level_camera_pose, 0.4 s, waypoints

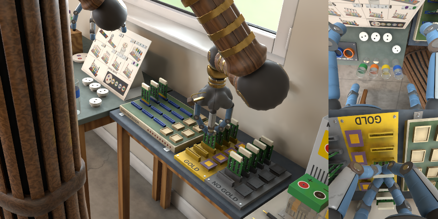R 206 716 1103, 0 100 -1, 18 1 98, 12, tips 0 -17 178, 13 -5 176, -2 15 177, -14 4 177. L -259 494 1533, 0 100 3, 100 0 -7, 195, tips 0 110 179, 110 0 179, 0 -110 179, -110 0 179. Base. Camera 791, 2 50 86, 100 -5 0
R551679526500600499518501598012t500500500i500500500m500500500r500500500 L435624633500600503600500493195t500500500i500500500m500500500r500500500 B500500500

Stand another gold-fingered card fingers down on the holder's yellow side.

R551679526500600499518501598020t500496499i505501500m501504499r496499499
